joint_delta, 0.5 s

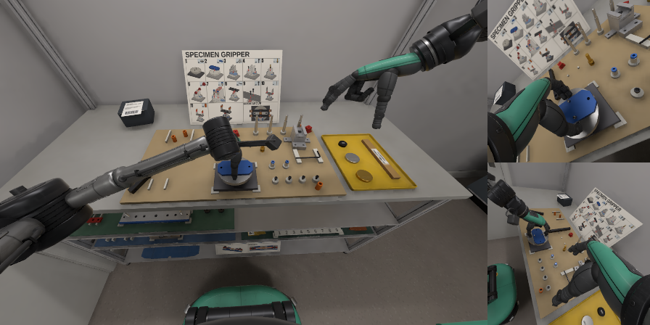R joints 95 74 -70 95 121 -79 -15, 477 -276 248, -25 24 -94, 70 71 0, 96, tips 15 -12 123, 23 106 124, 6 106 125, -10 40 67, -22 38 61. L joints 65 27 -68 115 29 -95 70, 481 4 72, 1 0 -100, -100 3 -1, 64, tips 16 -5 124, 24 -83 125, 6 -83 125, -10 -43 56, -22 -42 51. Torso joints 228. Base. Head -3 40. Camera 146 -5 457, 67 -4 -74, -5 -100 1

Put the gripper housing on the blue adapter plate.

R497528479590335617749467t500522501i500481501m500478500r499500500l500501499 L496639585576630585389499t499497500i500498500m500498500r500503505l501502506 B500500500
